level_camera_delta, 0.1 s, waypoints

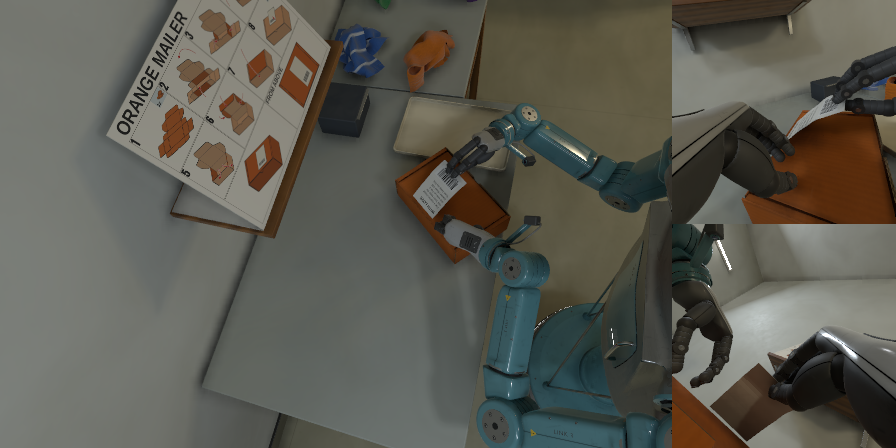R 83 983 560, -80 30 -52, -20 -95 -25, 0, tips 15 40 124, 21 52 125, 4 50 125. L 84 1028 455, -1 80 60, 94 21 -27, 20, tips 6 -30 124, 21 -63 125, 3 -67 127. Base. Camera 1906, -17 89 41, 98 18 0

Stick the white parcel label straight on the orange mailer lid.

R515518511503500496500t500511496i499494497m500495497 L497489505501499500498t508499500i500500500m501504498 B500500500
